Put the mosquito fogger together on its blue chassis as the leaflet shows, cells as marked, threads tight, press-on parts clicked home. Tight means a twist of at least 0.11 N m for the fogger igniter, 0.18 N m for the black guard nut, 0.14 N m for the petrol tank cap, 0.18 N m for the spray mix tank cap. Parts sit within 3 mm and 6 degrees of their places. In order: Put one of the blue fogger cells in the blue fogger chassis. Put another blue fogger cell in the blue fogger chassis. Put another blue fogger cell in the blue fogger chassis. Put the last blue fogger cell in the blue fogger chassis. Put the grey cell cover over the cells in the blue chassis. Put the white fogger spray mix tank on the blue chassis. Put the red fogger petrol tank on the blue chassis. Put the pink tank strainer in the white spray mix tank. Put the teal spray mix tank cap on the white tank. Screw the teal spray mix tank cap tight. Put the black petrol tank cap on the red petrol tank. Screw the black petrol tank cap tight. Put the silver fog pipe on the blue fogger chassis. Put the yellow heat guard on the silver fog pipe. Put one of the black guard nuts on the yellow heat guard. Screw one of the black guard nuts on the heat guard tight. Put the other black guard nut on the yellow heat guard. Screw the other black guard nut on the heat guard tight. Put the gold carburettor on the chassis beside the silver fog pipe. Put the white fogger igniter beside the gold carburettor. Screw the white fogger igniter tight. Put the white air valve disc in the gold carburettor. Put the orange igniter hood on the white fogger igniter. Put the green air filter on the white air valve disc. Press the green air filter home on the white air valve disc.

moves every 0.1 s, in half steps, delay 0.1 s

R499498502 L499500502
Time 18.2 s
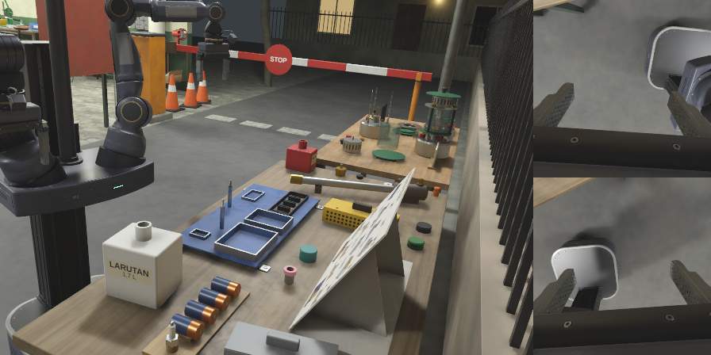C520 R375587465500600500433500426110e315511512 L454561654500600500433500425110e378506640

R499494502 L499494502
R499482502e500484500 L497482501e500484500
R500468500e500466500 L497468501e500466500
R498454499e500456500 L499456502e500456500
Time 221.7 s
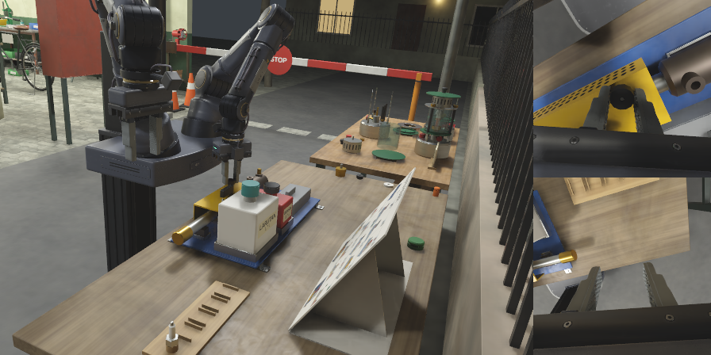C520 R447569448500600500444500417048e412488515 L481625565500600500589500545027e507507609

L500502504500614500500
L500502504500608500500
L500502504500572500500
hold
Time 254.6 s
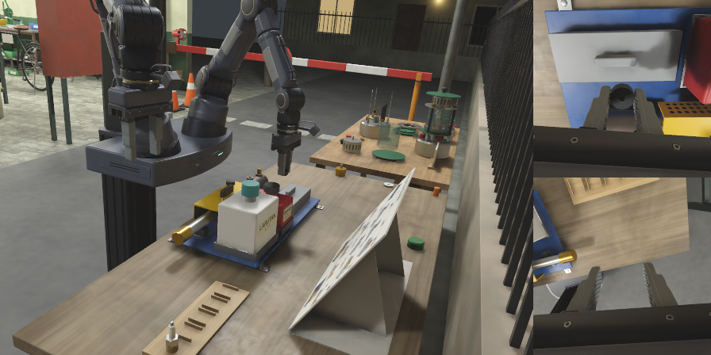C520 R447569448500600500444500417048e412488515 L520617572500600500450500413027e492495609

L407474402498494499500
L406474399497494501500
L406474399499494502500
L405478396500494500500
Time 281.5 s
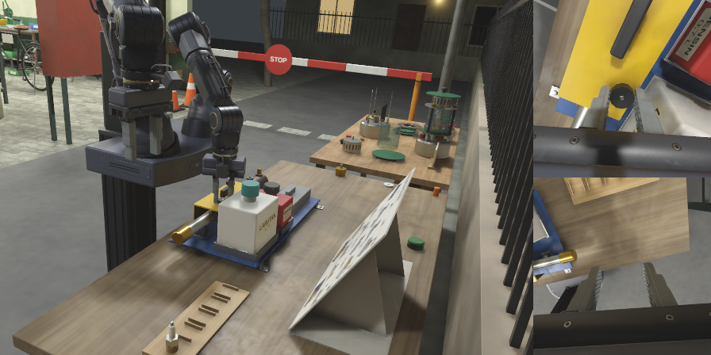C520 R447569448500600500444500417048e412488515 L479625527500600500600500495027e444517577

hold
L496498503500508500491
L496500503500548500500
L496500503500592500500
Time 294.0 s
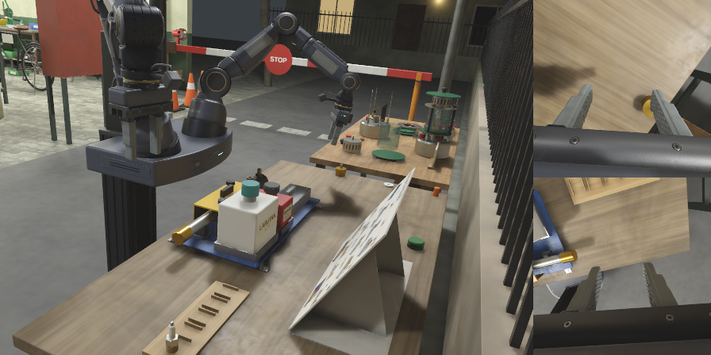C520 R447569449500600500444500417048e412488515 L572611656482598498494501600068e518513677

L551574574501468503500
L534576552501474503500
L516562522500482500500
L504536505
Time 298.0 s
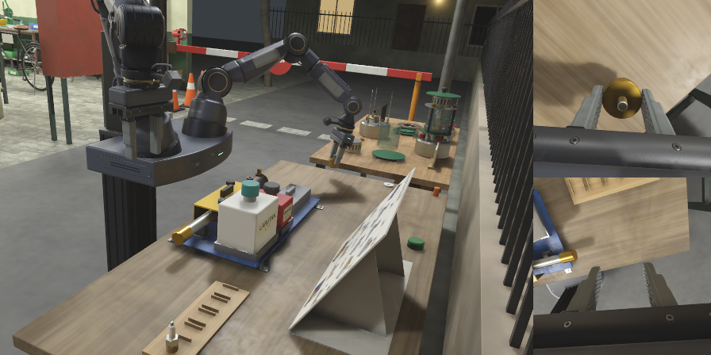C520 R447569449500600500444500417048e412488515 L574632661481598495475500597043e527528679

L405456414499516502500
L405458414499514502500
L405458414499514502500
L406458417500516500500
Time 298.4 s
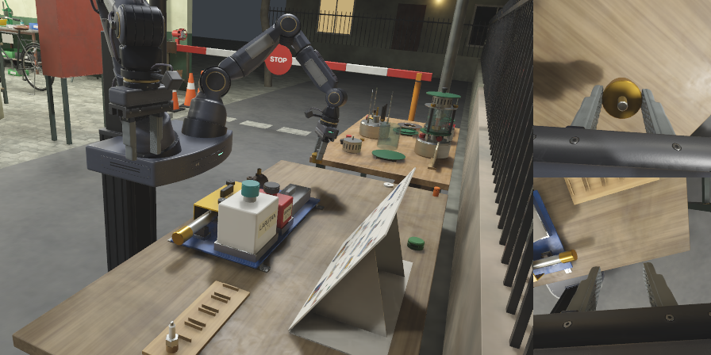C520 R447569449500600500444500417048e412488515 L554623643480598497486500599043e519512675

L405456414500516500500
L409458416499514502500
L409458416499514502500
L408458418499514502500
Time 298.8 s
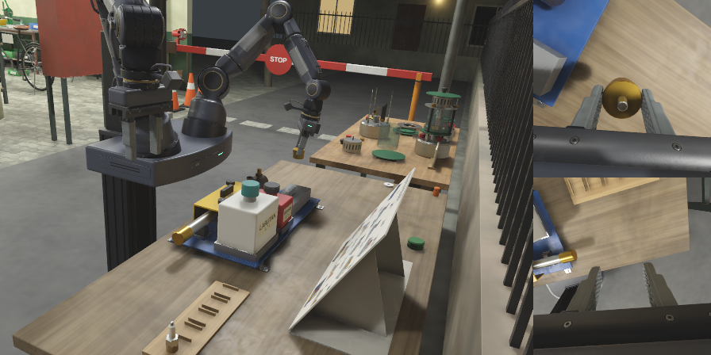C520 R447569448500600500444500417048e412488515 L534615625480598499497500600043e512502668

L406458417500516500500
L407460415500516500500
L407464415499514502500
L411472420499512502500
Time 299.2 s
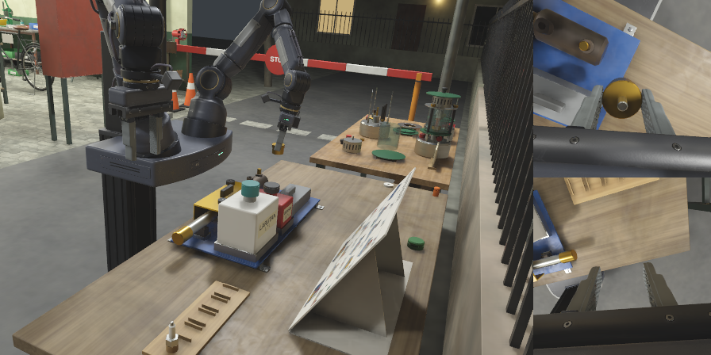C520 R447569448500600500444500417048e412488515 L514606607480598502508500600043e507496661

L432494440499510502500
L455514461499508502500
L480514483
hold
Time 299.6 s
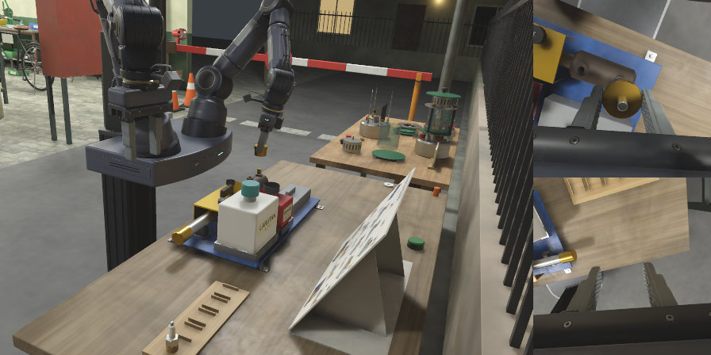C520 R447569448500600500444500417048e412488515 L501606595479598504515500599043e508495651

L499498502
hold
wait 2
L501500503
hold
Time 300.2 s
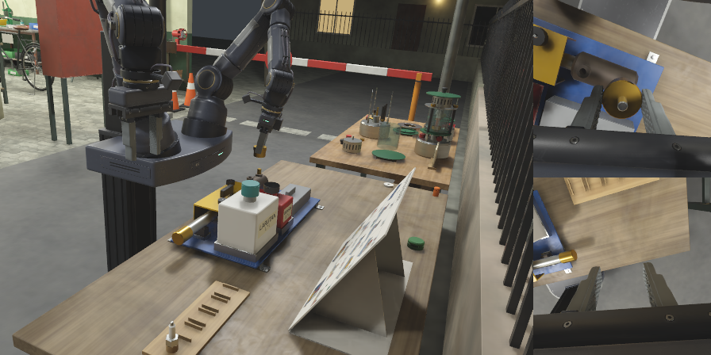C520 R447569448500600500444500417048e412488515 L501606595479598503515500599043e509496650

L501498503
hold
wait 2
L501520503
L501542503
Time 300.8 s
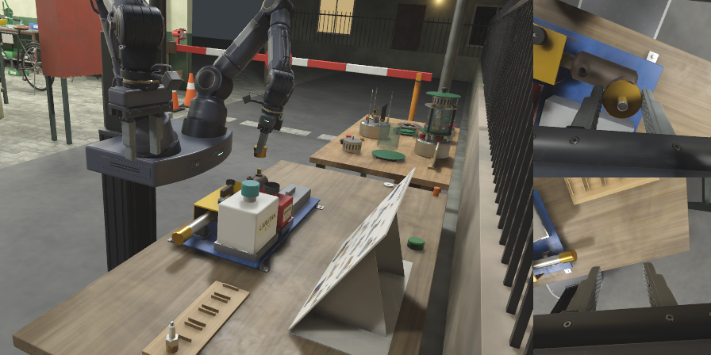C520 R447569448500600500444500417048e412488515 L502607595479598503515500599043e509496651

L501546503
L501538503
L501530503
L499522502
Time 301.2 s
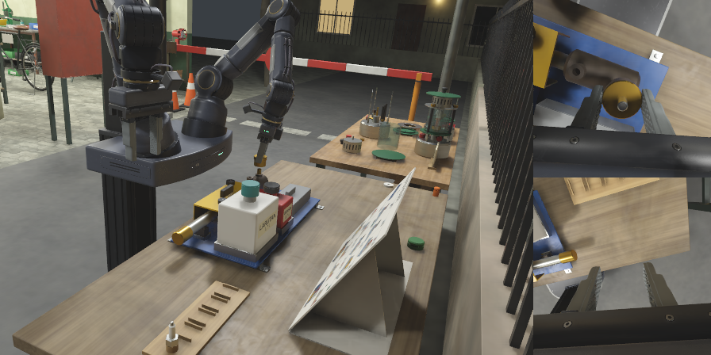C520 R447569448500600500444500417048e412488515 L502616595479598503515500599043e514500646

L499510502
L499502502
hold
hold
L499506502
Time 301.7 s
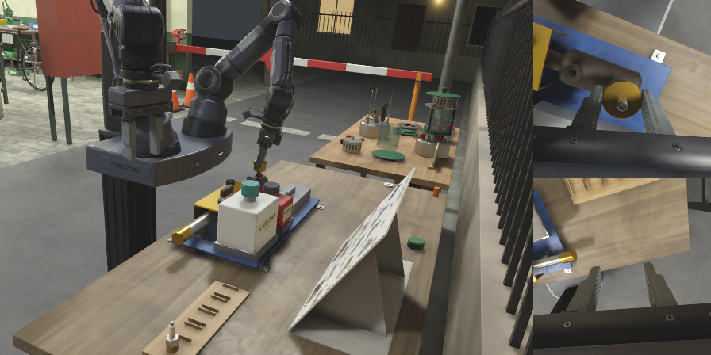C520 R447569448500600500444500417048e412488515 L502619595479598503515500599043e516502644

L499512502
L499514502
L499512502
L499508502
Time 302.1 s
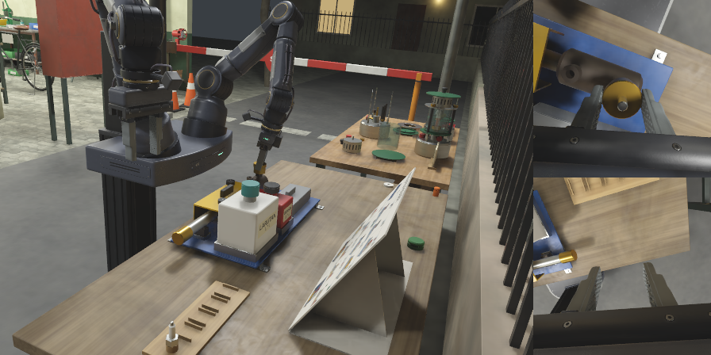C520 R447569448500600500444500417048e412488515 L502621595479598503515500599043e517503643

hold
hold
L499500502498500499515
hold
hold
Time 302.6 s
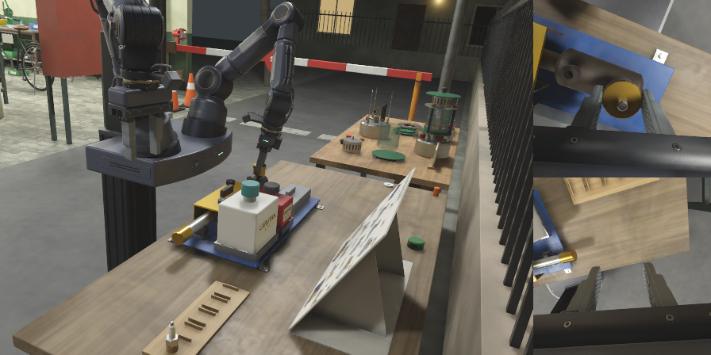C520 R447569448500600500444500417048e412488515 L502622595479598503515500599043e517504642

hold
hold
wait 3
R508524484500498500500 L499466502
R519552465500496500500 L503432508501494498500
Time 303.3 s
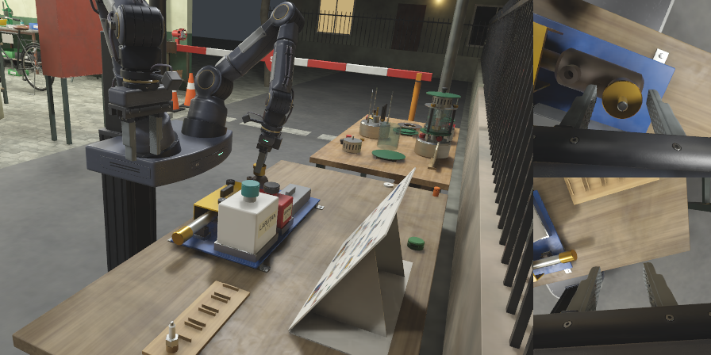C520 R447569448500600500444500417048e412488515 L502622595480598503515500599058e517504642

R529582445500494500500 L517412532502464496500
R536596435500492500500 L533412562500430496500
R538604432498490499500 L549424591500410496500
R539604430498490499500 L558442605503404495500
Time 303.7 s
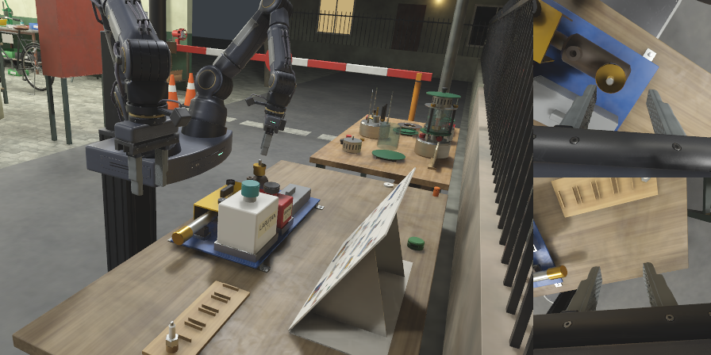C520 R453585437500600501447501415048e420497502 L506606601482598498489500599058e504493657

R540606428498492499500 L563452612503402495500
R540606428498492499500 L563456612505402496500
R539602430498490499500 L564456615506402497500
R538600432497490501500 L565456618506402497500
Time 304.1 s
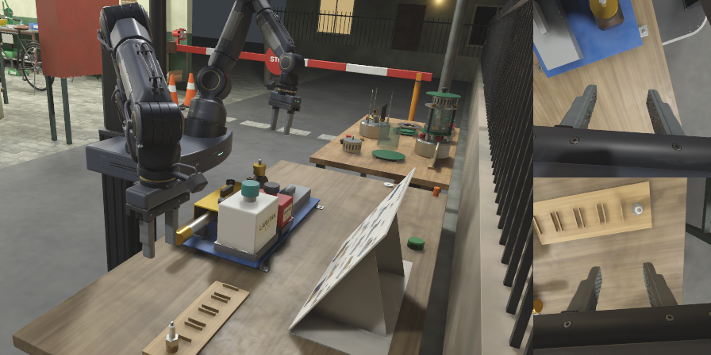C520 R461608422500600501453501412048e430516486 L519595624491599489427500568058e482485671

R531582446497494501500 L564458619508402497500
R522558462498496499500 L564458619507402499500
R511528479 L563456621507402499500
L561458620508404502500
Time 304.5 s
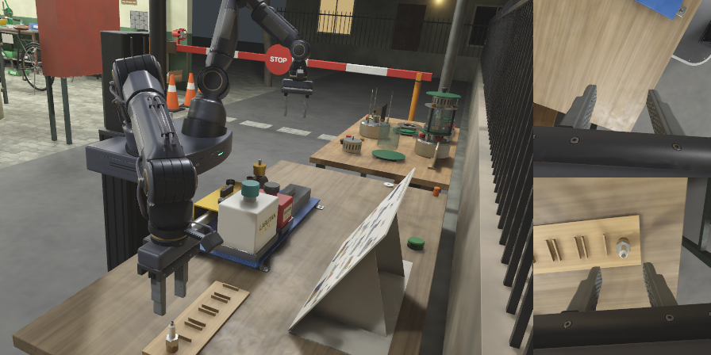C520 R468626410500600501458501409048e438539477 L533585648500600490400500501058e471483673

L562458623507402504500
L561458620507402504500
R499498502 L559458617507402504500
L555460610504408505500
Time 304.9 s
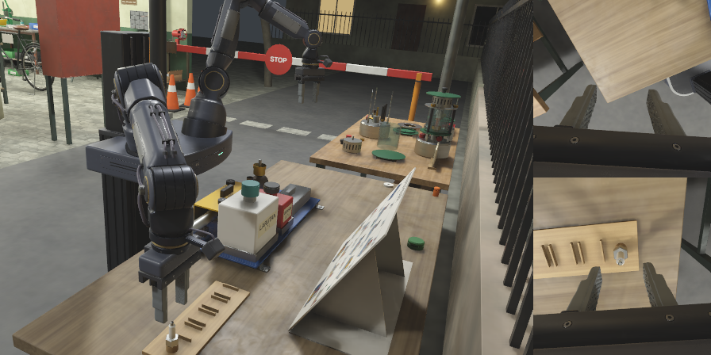C520 R468627409500600500458500409048e438542477 L547576674503600496424500435058e474484674

L545468591503424504500
L534474570503444504500
L517486536502470501500
hold
